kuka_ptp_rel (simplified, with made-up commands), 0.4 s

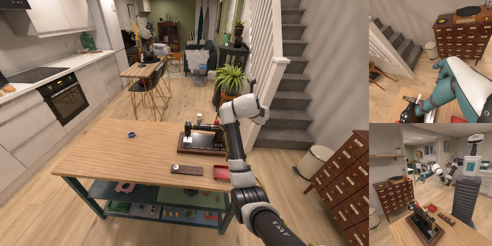R joints 38 11 95 -32 -95 105, 579 -418 372, 74 -11 -67, -24 -96 -10, 72, tips 15 -12 123, 15 106 124, 6 43 74, -10 40 66, -21 39 60. Torso joints 431. Base. Head -9 37. Camera 79 -18 748, 78 -13 -61, -16 -99 0

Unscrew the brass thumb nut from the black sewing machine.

PTP_REL {A1 -0.13, A2 0.27, A3 0.23, A4 0.32, A5 -0.10, A6 0.06}
GRIP(71.5)
SET_base({forward 74.8, left 94.2, turn_left -0.38})
